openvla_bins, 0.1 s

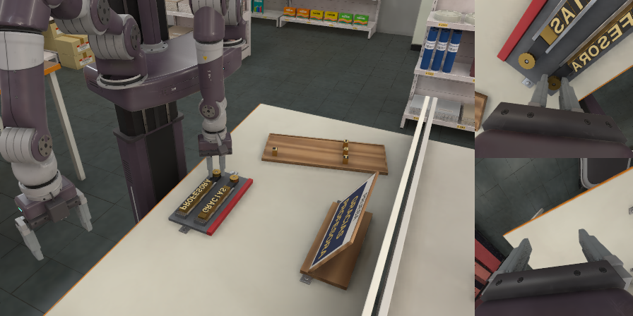R -352 159 798, 2 82 57, 68 -43 59, 94. L -64 40 1206, 1 82 57, -99 8 -9, 25. Base. Camera 751, -2 -82 -57

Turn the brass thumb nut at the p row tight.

128 128 128 128 128 128 255 128 128 128 127 110 115 46 128 128 128
